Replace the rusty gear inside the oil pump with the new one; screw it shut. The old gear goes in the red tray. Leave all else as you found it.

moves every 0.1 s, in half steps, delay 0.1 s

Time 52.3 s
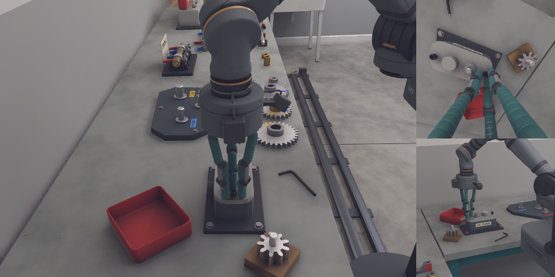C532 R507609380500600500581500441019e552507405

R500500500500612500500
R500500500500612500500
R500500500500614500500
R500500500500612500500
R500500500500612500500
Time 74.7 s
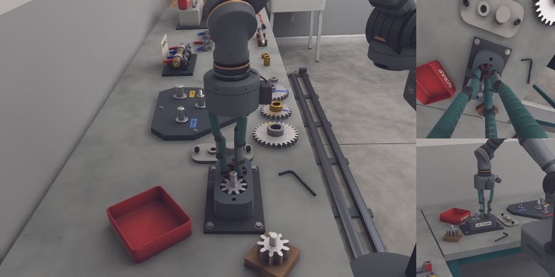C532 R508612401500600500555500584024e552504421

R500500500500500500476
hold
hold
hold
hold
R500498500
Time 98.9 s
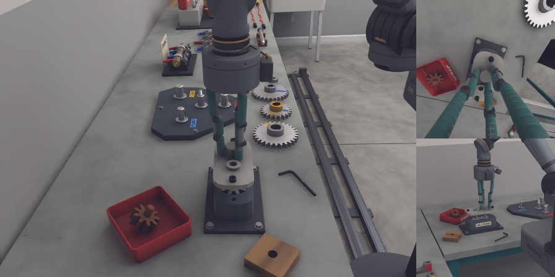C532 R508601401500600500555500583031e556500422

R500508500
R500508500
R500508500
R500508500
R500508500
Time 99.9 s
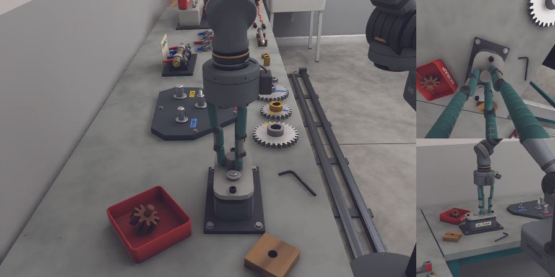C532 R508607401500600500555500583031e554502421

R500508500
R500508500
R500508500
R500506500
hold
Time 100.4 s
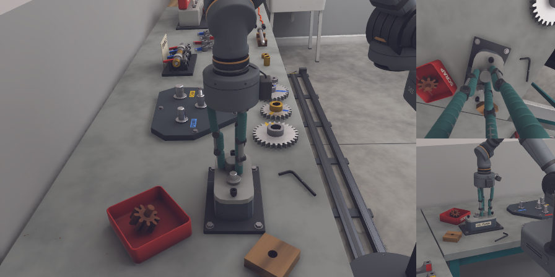C532 R508609401500600500555500583031e553503421

hold
R500498500
hold
hold
hold
R500502500500500500511
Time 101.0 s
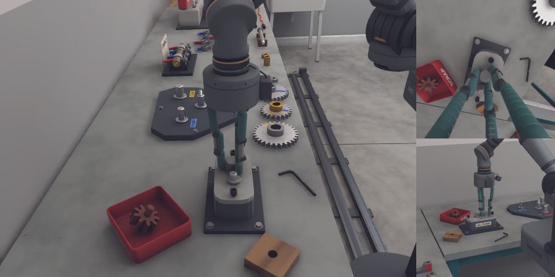C532 R508609401500600500555500583031e553503421

hold
R500504500
hold
hold
R502498500
R500492500
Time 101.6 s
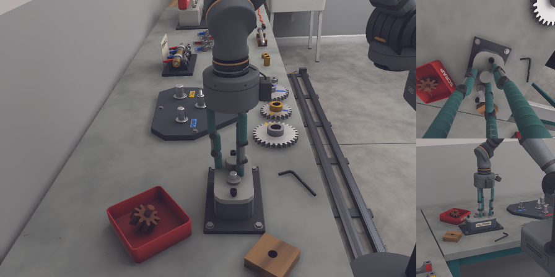C532 R508610401500600500555500583042e553504420

R500482500
R500474500
R500470500
R500476500
R500488500
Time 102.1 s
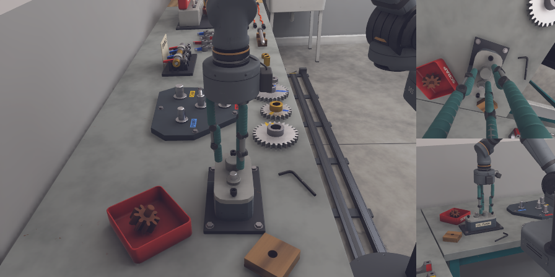C532 R508605401500600500555500583042e555502421

R500498500
hold
hold
R502498522500494500478
R502500542500490500500
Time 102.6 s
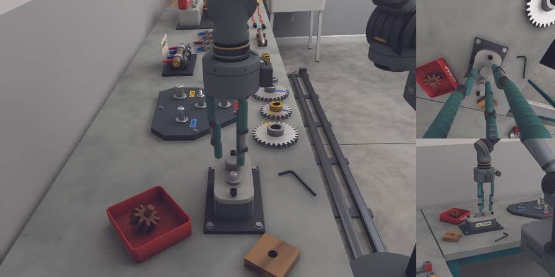C532 R508603402500600500555500584042e556501421

R503512549500490500500
R504524541500492500500
R502530520
R499532510502498500500
R498522502
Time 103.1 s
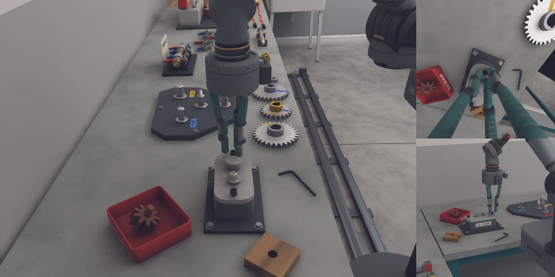C532 R509608411500600500549500587020e555501427

hold
hold
hold
R498502500500502500480
R498502500500504500500
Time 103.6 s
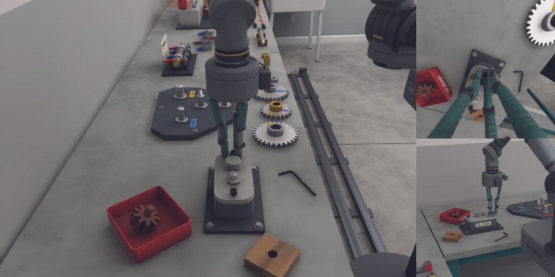C532 R509610411500600500549500587020e554502427

R500500500500512500500
R500498500500526500500
R500498500500562500500
R498498500500598500500
R498498500500614500500
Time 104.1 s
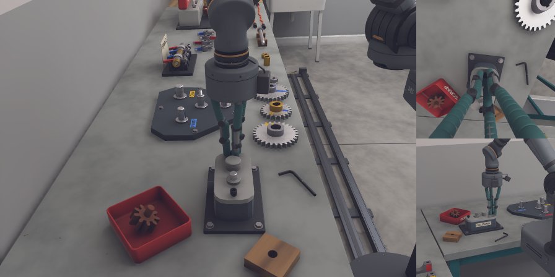C532 R509610411500600500576500565012e554502426

R498498500500616500500
R498498500500616500500
R498498500500616500500
R498498500500616500500
R498498500500616500500
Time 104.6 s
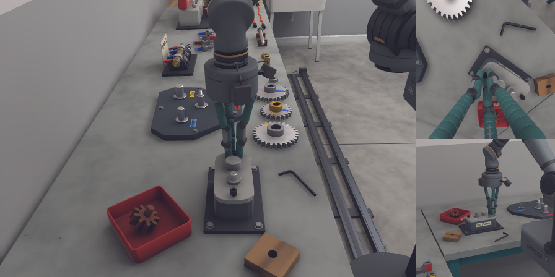C532 R509610411500600500592500460012e554501425

R498498500500616500500
R498498500500618500500
R498498500500616500500
R498498500500616500500
R498498500502616500500
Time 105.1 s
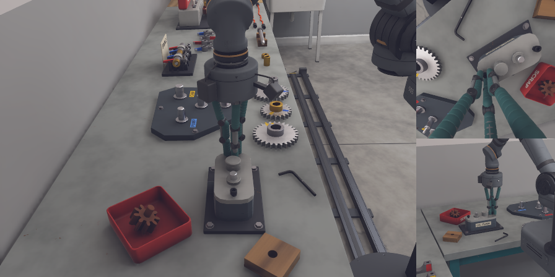C532 R509610411501600500505500400012e554500422

R498498500502616500500
R498498500500616502500
R498498500500616502500
R498498500500618500500
R498498500500616500500
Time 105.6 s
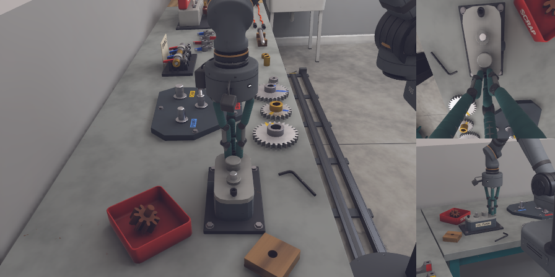C532 R509610411500600500413500451012e554500420

R498498500502616500500
R498498500502616500500
R498498500500616500500
R498498500500616500500
R498498500500616500500
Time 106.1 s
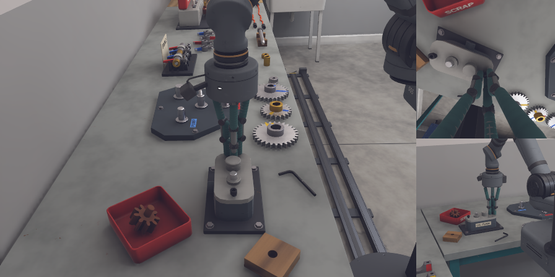C532 R509610411500600500418501557012e555500417

R498498500502608500500
R498498500502568500500
hold
hold
hold
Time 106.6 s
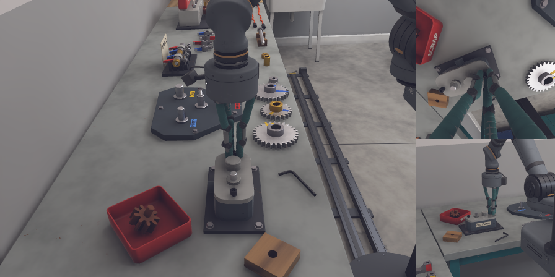C532 R509610411500600500468500595012e555501414

R498496500500494502510
R498494500500484502507
R498482500500460500500
R498470500500434500500
R498464500500408502500
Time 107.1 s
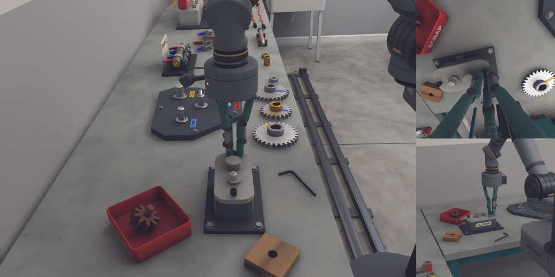C532 R509609411501600500449500586013e555500415

R500470500500390502500
R500490500500384500500
R500500500500384498500
R502502500500384498500
R502500500498384500500
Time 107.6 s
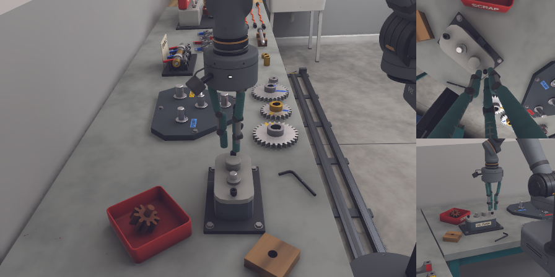C532 R508604411500600501400500498019e557498418

R500500500498384500500
R500500500500384500500
R500500500500384500500
R500500500500384500500
R500500500500384500500
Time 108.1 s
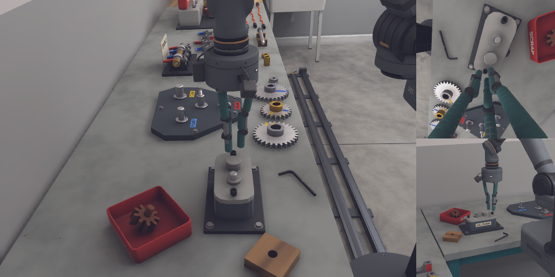C532 R509604411500600500457500410019e557498421

R500500500500384500500
R500500500500384498500
R500500500500384498500
R500500500498384500500
R500500500498384500500
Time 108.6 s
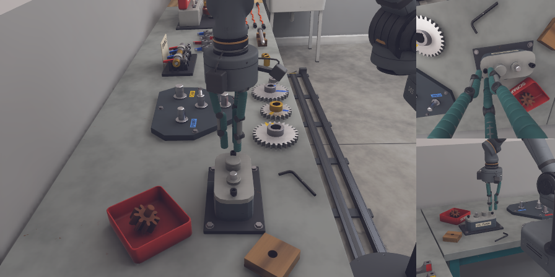C532 R509604411500600500561500421019e556499423

R500500500500384500500
R500500500500384500500
R500500500500384500500
R502502500500384500500
R500510500500382500500
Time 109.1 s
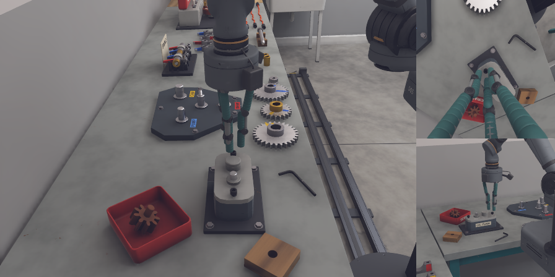C532 R509604411500600500598500520019e556499426

R500518500500388500500
R500526500500410500500
R502530500500436498500
R498516500500468500500
R500504500500490500500
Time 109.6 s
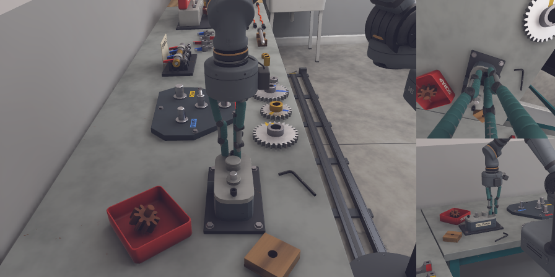C532 R508610411500600500552500586019e554502427

hold
R500500500
R500500500500502502481
R500500500500510500500
R500500500500526500500
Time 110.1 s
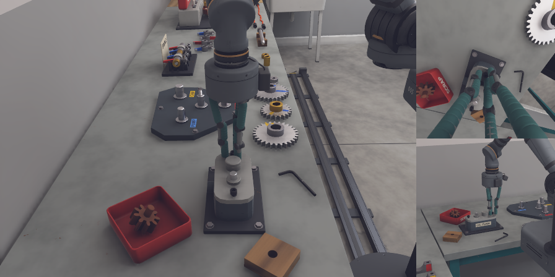C532 R509610411500600500551500586017e554502427

R500500500500562500500
R500500500500598500500
R498500500500614500500
R498500500500618500500
R498500500500618500500
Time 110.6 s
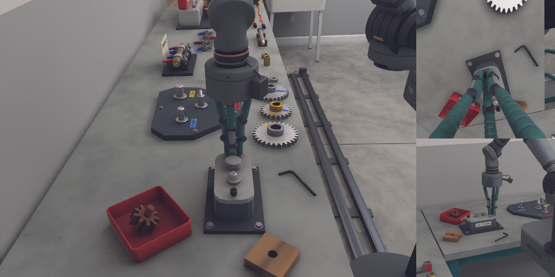C532 R509610411500600500597500525012e554502426

R498500500500616500500
R498500500500618500500
R498500500500618500500
R498500500500616500500
R498500500500616500500
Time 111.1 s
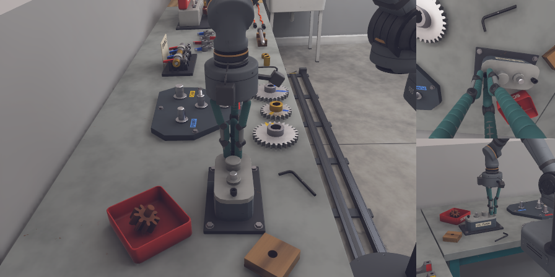C532 R509610411500600500565500424012e554501424

R498500500500616500500
R498500500500618500500
R498500500500616500500
R498500500502618500500
R498500500502618500500
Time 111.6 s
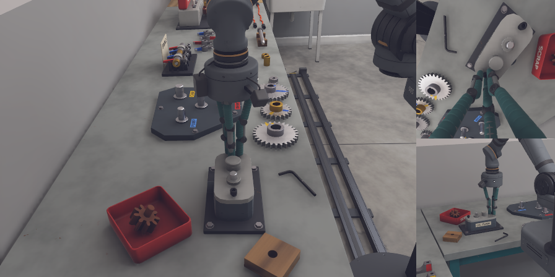C532 R509610411501600500460500408012e554500421

R498500500500616502500
R498500500500616502500
R498500500500616500500
R498500500500618500500
R498500500500618500500
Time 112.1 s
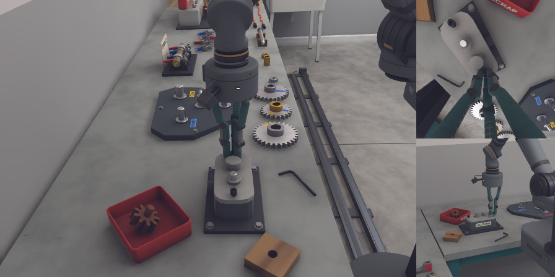C532 R509610411500600500400500496012e554500419

R498500500500616500500
R498500500500616500500
R498500500500616500500
R498500500500608500500
R498500500500568498500
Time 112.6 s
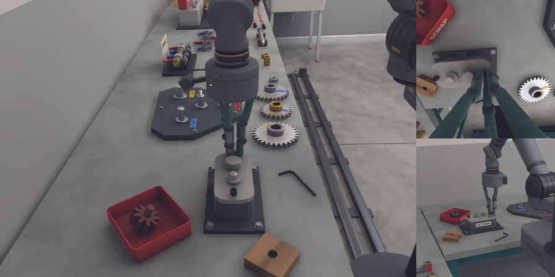C532 R509610411500600500451500587012e555500415

R498500500500524498500
hold
hold
R498498500500492502510
R498496500500482502507
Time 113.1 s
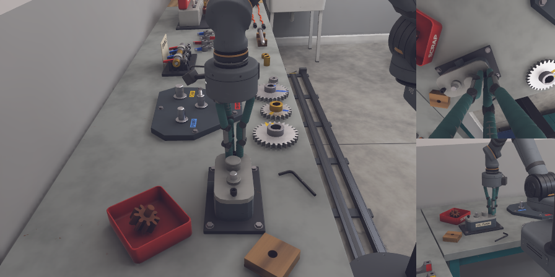C532 R509610411500600500470500595012e555501415

R498484500500460500500
R500476500500436498500
R500474500500414500500
R500480498500400500500
R502490500500394500500
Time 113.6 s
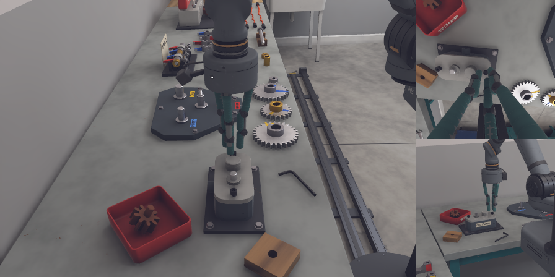C532 R508605411500600500423500564019e557499416

R500498500500394500500
R500500500500394500500
R500500500500392500500
R500500500498392500500
R500500500498392500500
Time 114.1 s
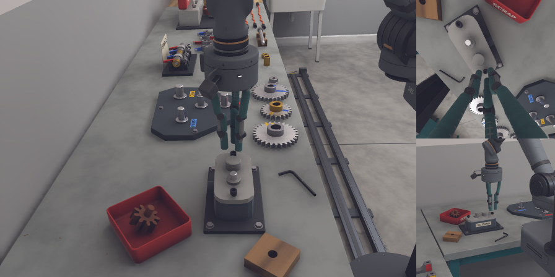C532 R509604411500600500405500468019e557498419

R500500500500394500500
R502500500500394500500
R502500500500394500500
R500500500500394500500
R500500500500394500500
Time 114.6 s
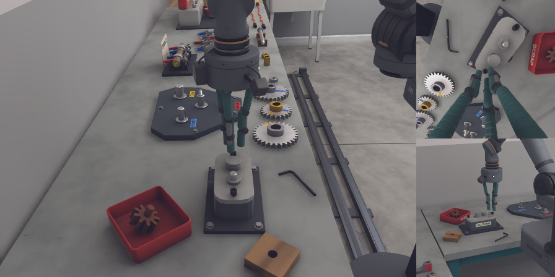C532 R509604411500600500478500402019e557498421

R500500500500394498500
R500500500500392498500
R500500500500392500500
R500500500498394500500
R500500500498392500500
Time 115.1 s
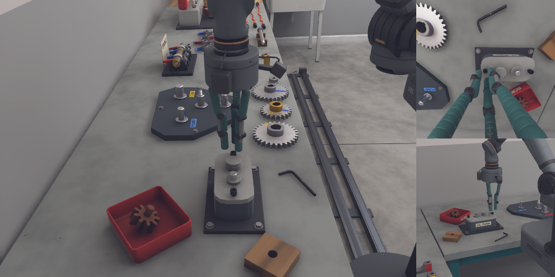C532 R509604411500600500572500430019e556499424

R500500500500394500500
R500500500500394500500
R500500500500394500500
R500502500500392500500
R500510500500392500500
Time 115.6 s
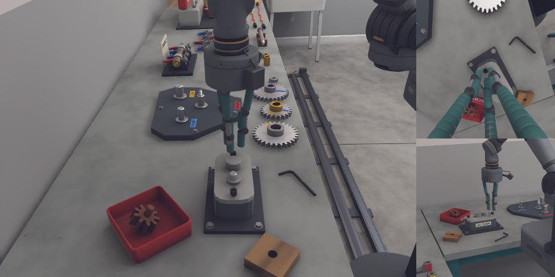C532 R509604411500600500597500525019e556499426

R500520500500396500500
R500526500500414500500
R502530500500440500500
R498518500500468500500
R500506500500490500500
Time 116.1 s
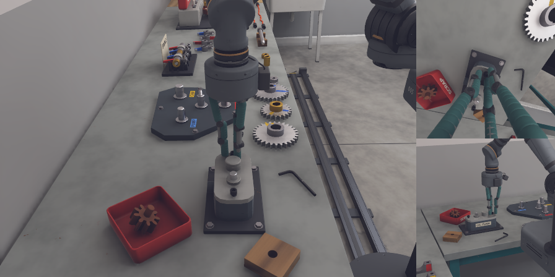C532 R509610411500600500552500586019e554502427

R500498500
hold
hold
hold
R500500500500510500481
R500500500500526500500
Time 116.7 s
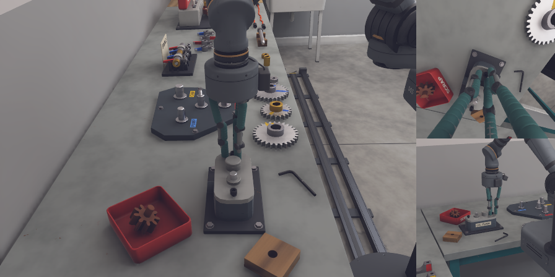C532 R509610411500600500550500586019e554502427

R500500500500562500500
R500500500500598500500
R500500500500614500500
R500500500500618500500
R498500500500618500500
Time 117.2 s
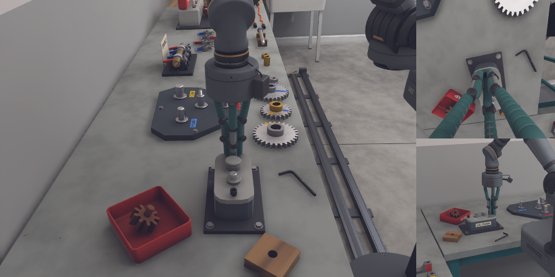C532 R509610411500600500593500536012e554502426

R498500500500616500500
R498500500500618500500
R498500500500618500500
R498500500500618500500
R498500500500616500500
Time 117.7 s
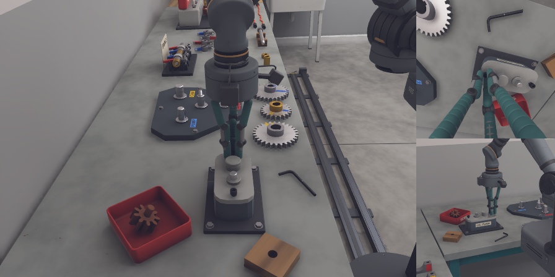C532 R509610411500600500573500431012e554501424

R498500500500616500500
R498500500500616500500
R498500500500618500500
R498500500500616500500
R498500500500616500500
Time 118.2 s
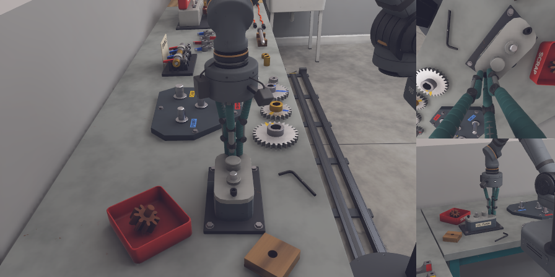C532 R509610411500600500471500404012e554500421

R498500500500616500500
R498500500502618500500
R498500500502618500500
R498500500500616500500
R498500500500616500500
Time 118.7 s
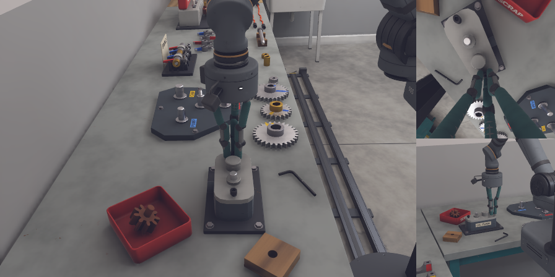C532 R509610411500600500401500485012e554500418

R498500500500616500500
R498500500502618500500
R498500500502618500500
R498500500500608500500
R498500500500568500500
